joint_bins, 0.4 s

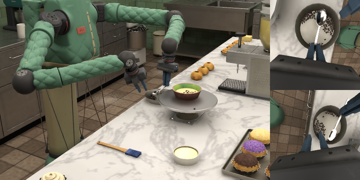R joints 56 59 -59 116 -96 71 -66, 713 -240 66, 16 44 -88, 87 36 34, 25. L joints 88 16 -93 87 -89 80 -30, 801 -135 76, -3 -11 -99, -98 19 0, 9. Torso joints 703. Camera 1633 -1779 785, -49 79 -37, 85 52 -2

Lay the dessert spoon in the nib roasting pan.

123 121 124 124 118 122 131 59 124 127 124 126 123 125 129 3 128
